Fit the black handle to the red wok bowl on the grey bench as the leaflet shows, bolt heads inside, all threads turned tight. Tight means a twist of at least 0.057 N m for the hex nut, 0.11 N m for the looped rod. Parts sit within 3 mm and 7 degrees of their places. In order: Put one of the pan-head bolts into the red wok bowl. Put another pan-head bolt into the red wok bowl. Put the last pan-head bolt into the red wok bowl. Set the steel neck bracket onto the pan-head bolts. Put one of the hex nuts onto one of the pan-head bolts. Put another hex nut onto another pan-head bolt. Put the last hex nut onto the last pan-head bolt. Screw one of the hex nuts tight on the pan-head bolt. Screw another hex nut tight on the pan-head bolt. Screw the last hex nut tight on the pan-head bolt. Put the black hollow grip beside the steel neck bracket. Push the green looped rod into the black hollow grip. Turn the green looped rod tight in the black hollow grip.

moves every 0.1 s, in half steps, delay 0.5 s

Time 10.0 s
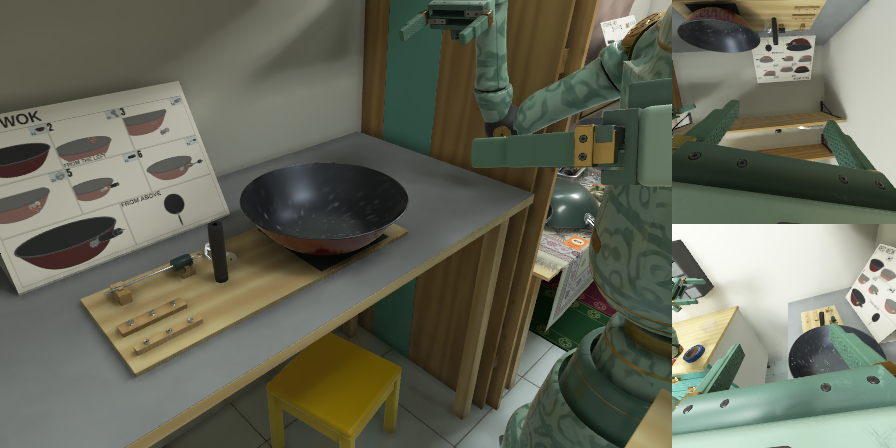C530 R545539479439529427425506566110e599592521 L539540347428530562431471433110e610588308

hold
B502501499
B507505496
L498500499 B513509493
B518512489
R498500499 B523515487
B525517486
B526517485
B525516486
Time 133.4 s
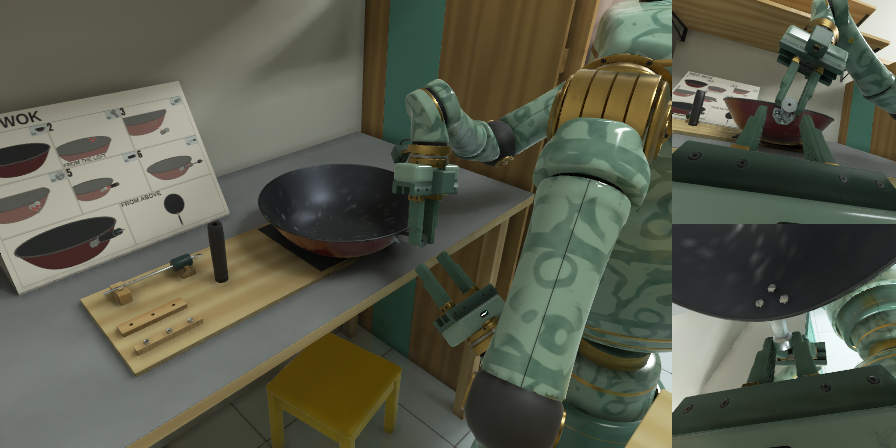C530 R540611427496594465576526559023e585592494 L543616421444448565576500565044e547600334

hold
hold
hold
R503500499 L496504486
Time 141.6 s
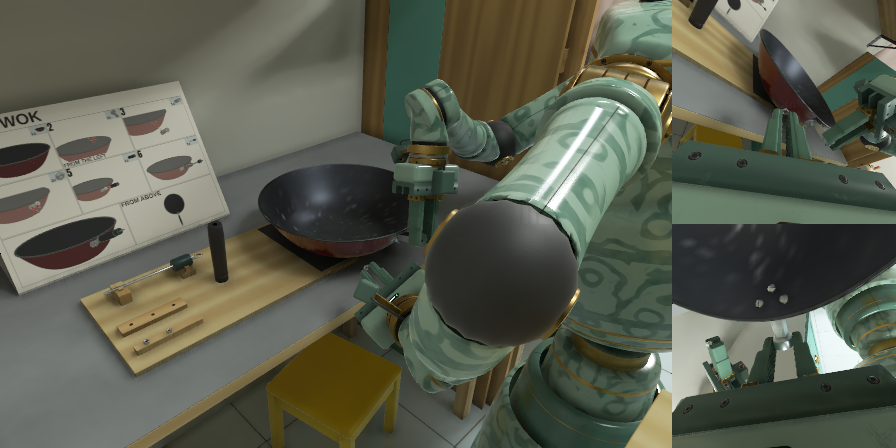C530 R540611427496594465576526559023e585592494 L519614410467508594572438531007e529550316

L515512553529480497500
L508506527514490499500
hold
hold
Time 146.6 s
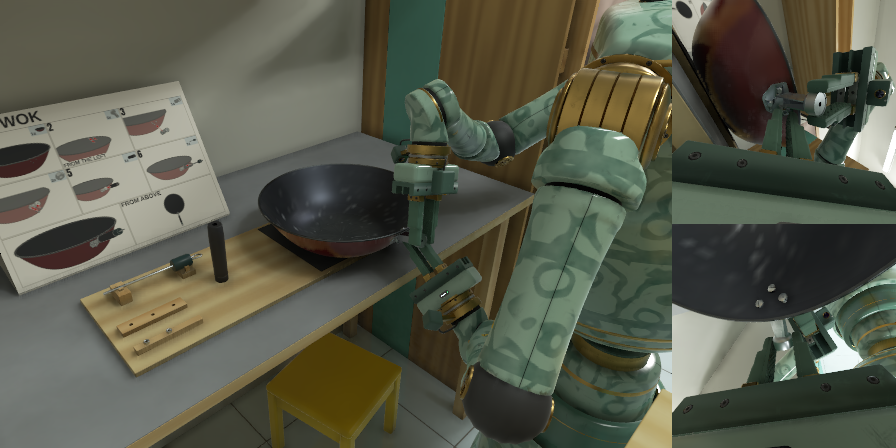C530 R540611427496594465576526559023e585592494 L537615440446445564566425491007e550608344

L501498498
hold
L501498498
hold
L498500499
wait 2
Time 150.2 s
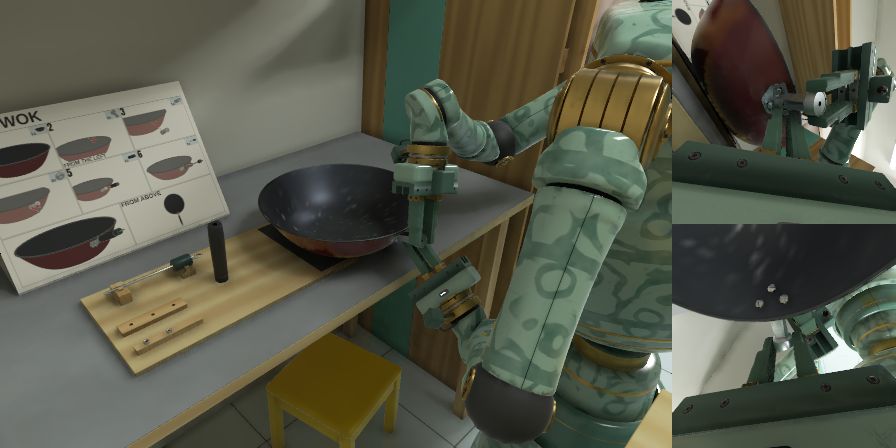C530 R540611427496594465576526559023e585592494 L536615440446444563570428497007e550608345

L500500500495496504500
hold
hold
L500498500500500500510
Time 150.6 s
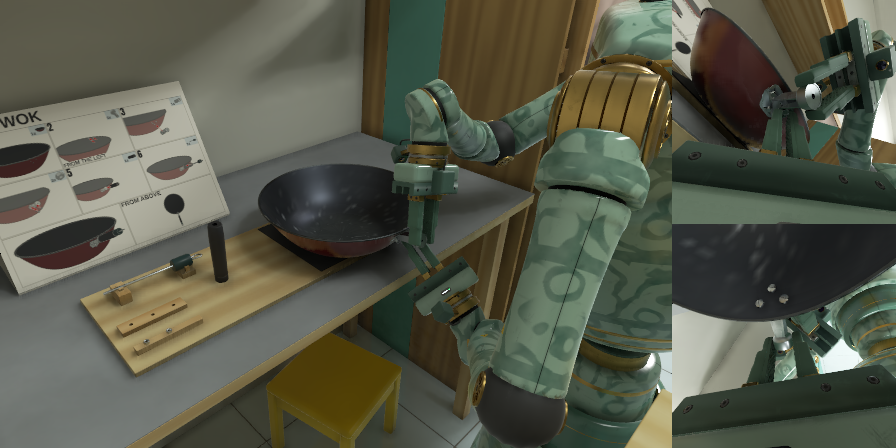C530 R540611427496594465576526559023e585592494 L536615440446444563579442517007e553609344

L500498500500500500506
hold
L501500498
hold
hold
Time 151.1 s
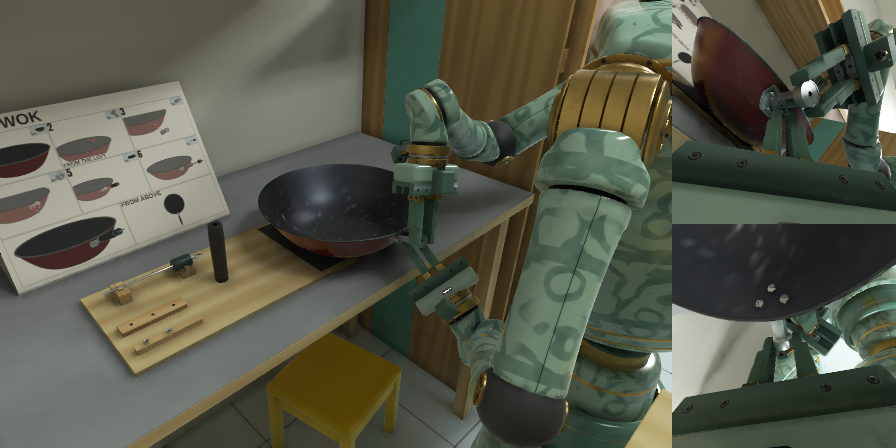C530 R540611427496594465576526559023e585592494 L536615440446445563581445522007e553609344

hold
L505504496
L506512489
L494528486499500502500
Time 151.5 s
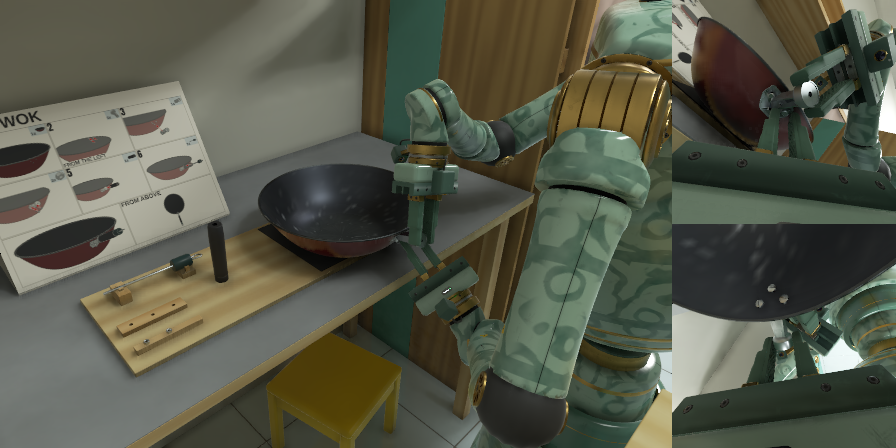C530 R540611427496594465576526559023e585592494 L536615440446445563581445522013e553609344

L476538481492502507504
L452522461474506520500
L434500440457510534500
L425484427445512544500
L424476426438512549500
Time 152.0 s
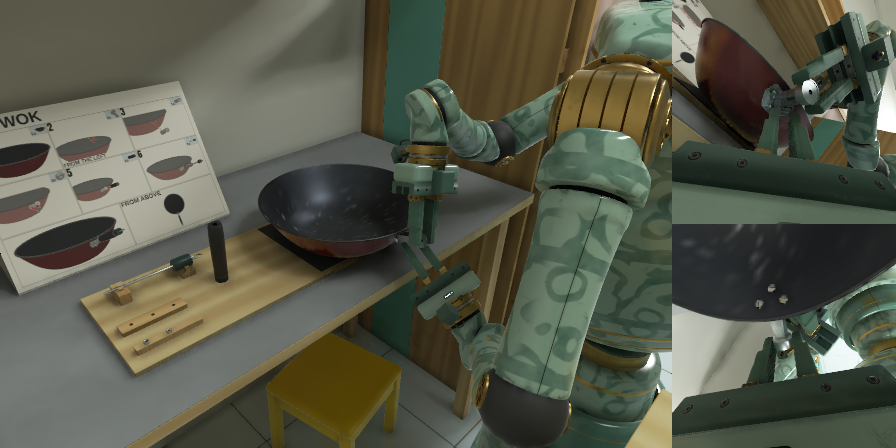C530 R540611427496594465576526559023e585592494 L536617438446445563581445522013e554609343

L425468431435512551500
L429466438435514551500
L428468444432514552500
L426472452429512553500
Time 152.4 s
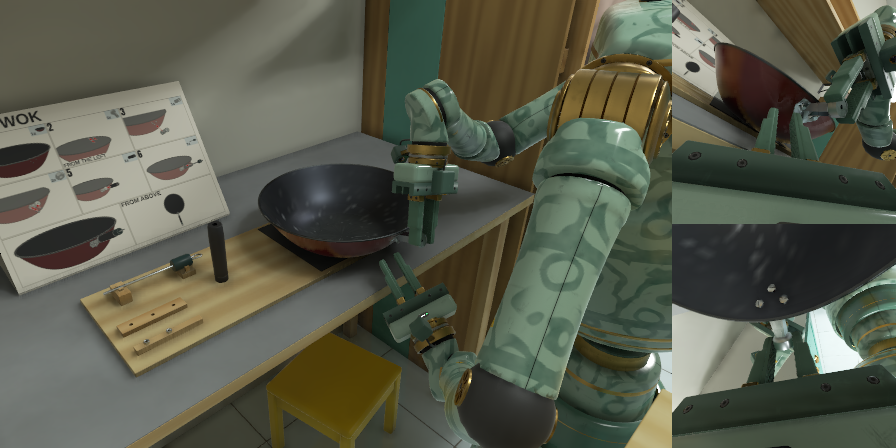C530 R540611427496594465576526559023e585592494 L525621429459452578590467527017e545600335

L419474457429508553500
L410480460431502554500
L396486461433496555500
L381486460434490553500
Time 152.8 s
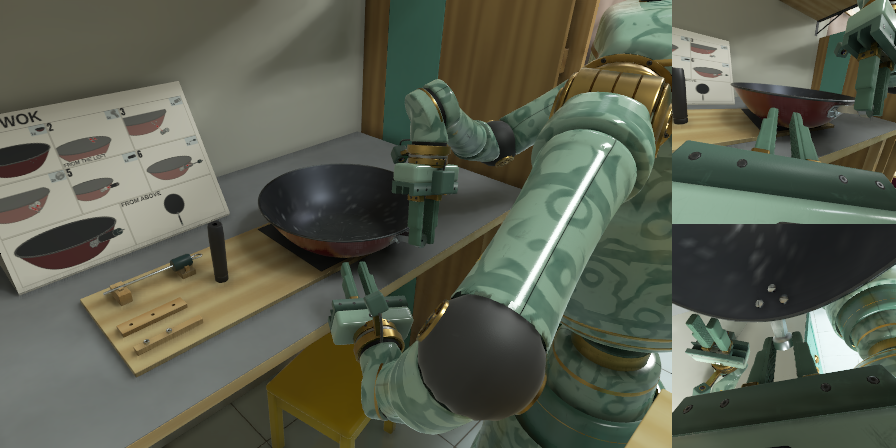C530 R540611427496594465576525559023e585592494 L509614414481484597596516521017e531569320

L373484458438480549500
L369484452444472547500
L370484443446466542500
L376486435446462535500e496520500
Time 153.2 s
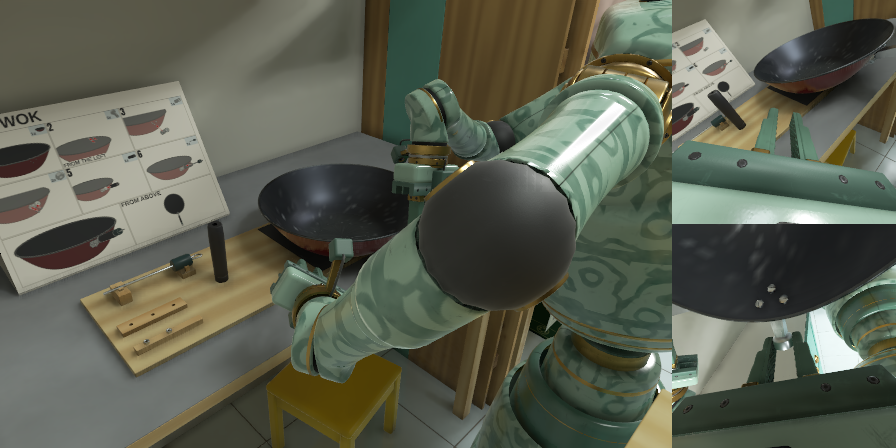C530 R540611427496594465576525559023e585592494 L491610405483529594581558497017e528540317

L395494424445458527500
L419504417442454519500
L457516414440458507500
L490528416435464495500
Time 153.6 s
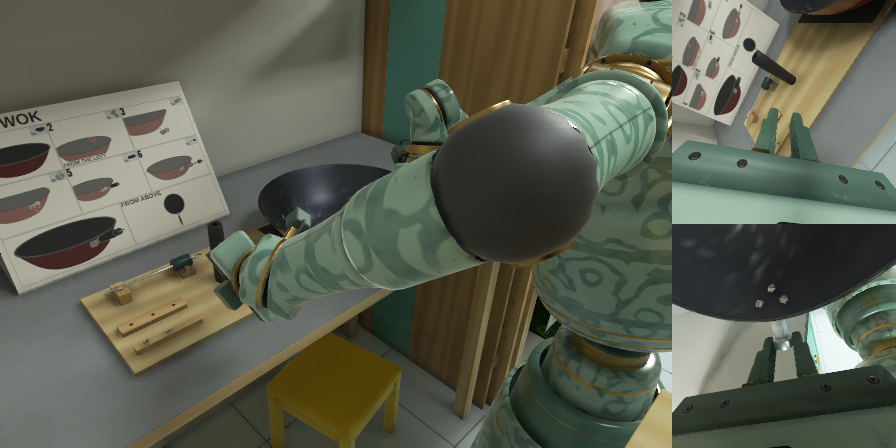C530 R540611427496594465576526559023e585592494 L463607396455555570558578476017e529531317

L507528431431472486500
L510520451432480478500
L487500486444488468500e460626563
L463486523461496459500e438618605
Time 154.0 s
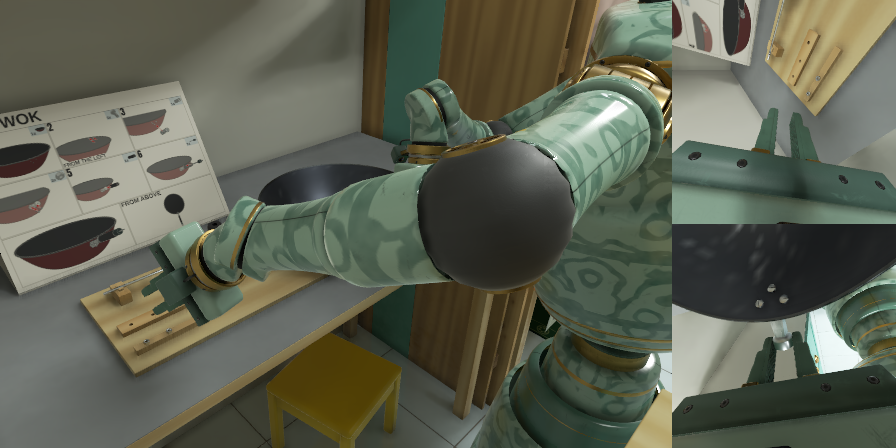C530 R540611427496594465576525559023e585592494 L443606379429566526554574460017e527537318

L458496566488508442500
L472520596515516429500
L505548611532524426500
L532568607540528433500
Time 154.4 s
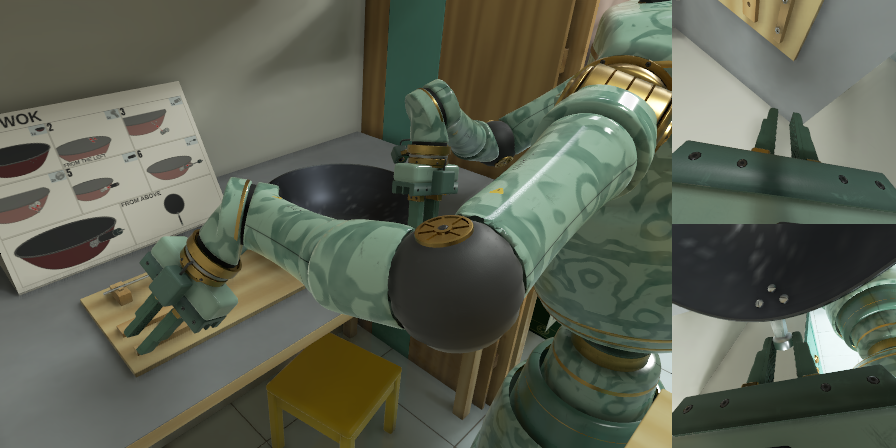C530 R540611427496594465576525559023e585592494 L443610366434574484567547443017e524552321

L532564573530520455500
L518548539517510480500
L508526515
L503508504501500498500
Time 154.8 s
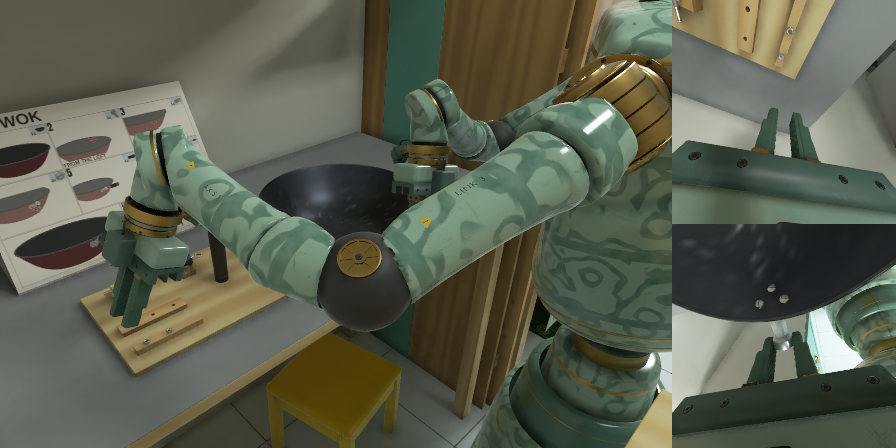C530 R540611427496594465576525559023e585592494 L435611380473594480575508434017e510570345

hold
hold
L502508501502502501497
L501516498
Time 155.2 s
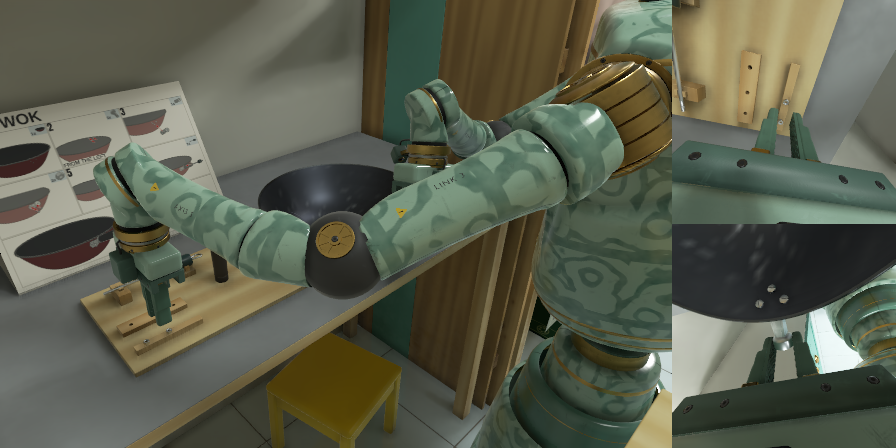C530 R540611427496594465576525559023e585592494 L440623393499600500567500426017e505573361

L502524496
L501526498
L500520500
L500512500
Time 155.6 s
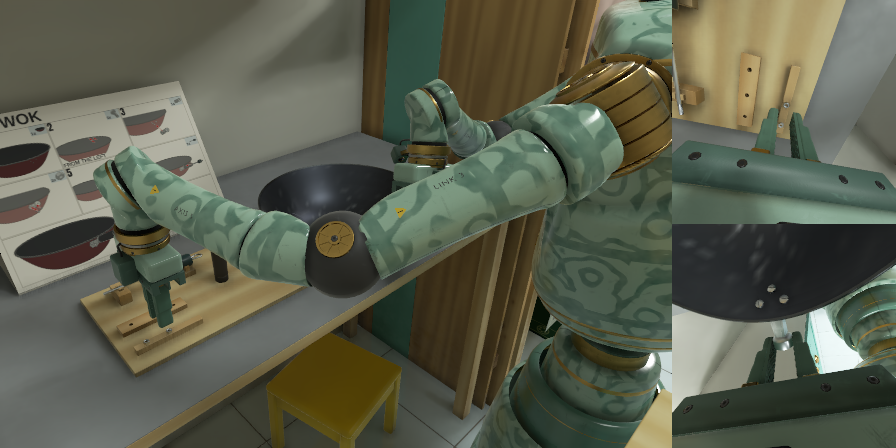C530 R540611427496594465576525559023e586592494 L440624393500600500567500426017e505573362

hold
hold
L501498498499502502486
hold
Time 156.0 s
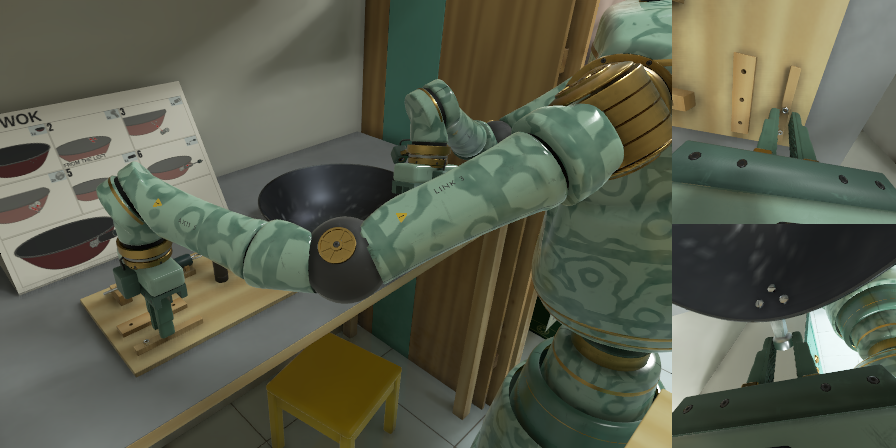C530 R540611427496594465576525559023e585592494 L440629392500600500566500425014e506575362

L502498501500500500500
hold
hold
hold
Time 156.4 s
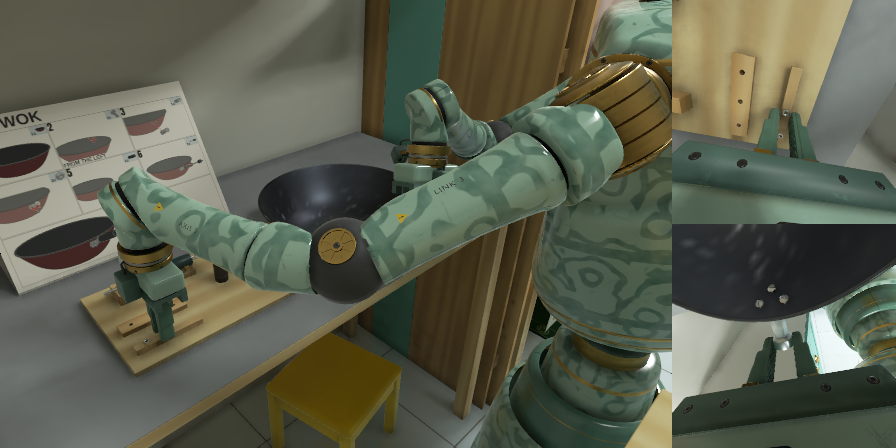C530 R540611427496594465576525559023e585592494 L440630392500600500566500425014e506576362

L501492498
L501480498
L499456493498500504500
L494436481498498508500
L483426446494494524500
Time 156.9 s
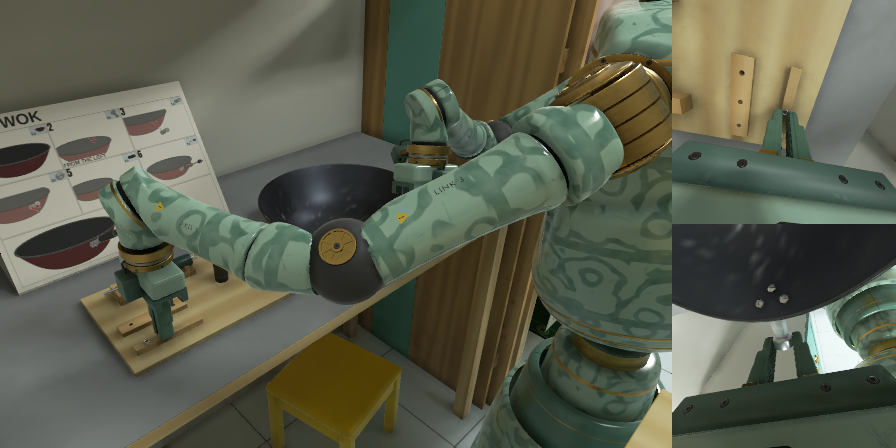C530 R540611427496594465576525559023e585592494 L440630392499600500566500425007e506576362

L476424413488492539500
L481420399487494547500
L493418406487500550500
L517430434488512544500
